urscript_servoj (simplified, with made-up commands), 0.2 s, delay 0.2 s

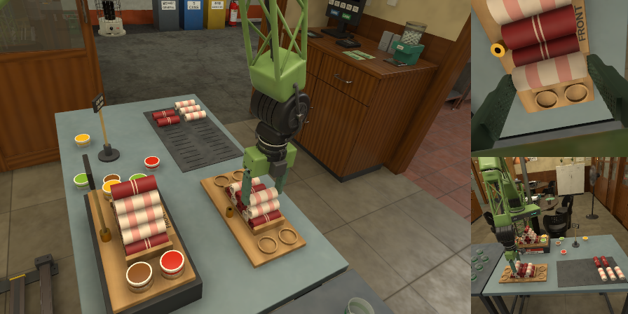R joints 17 47 113 0 19 -77, 763 -214 90, 0 0 -100, 87 -49 0, 86. Torso joints 736. Base. Camera 255 -402 595, 70 38 -60, 53 -84 9
servoj([0.2946, 0.8244, 1.9803, -0.0050, 0.3358, -1.3448])
rq_move(44)
set_torso([0.736])
set_base([0.000, 0.000, 0.0000])

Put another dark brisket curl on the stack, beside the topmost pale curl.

servoj([0.2356, 0.7806, 1.9633, -0.0048, 0.3970, -1.2861])
rq_move(26)
set_base([0.000, 0.000, 0.0003])
